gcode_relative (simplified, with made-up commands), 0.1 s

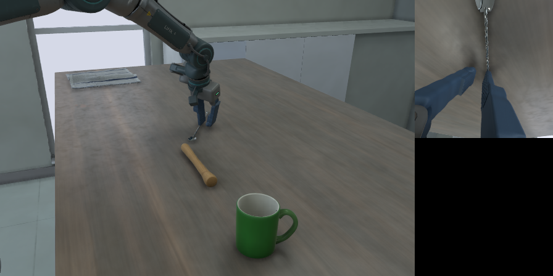R 809 208 20, 24 22 -95, -41 91 11, 18. Camera 182 -722 451, 52 75 -40, 82 -57 0

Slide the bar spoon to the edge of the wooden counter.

G91 G1 X-12.2 Y12.8 Z0.4 A0.1 B0.3 C0.0 S18.0
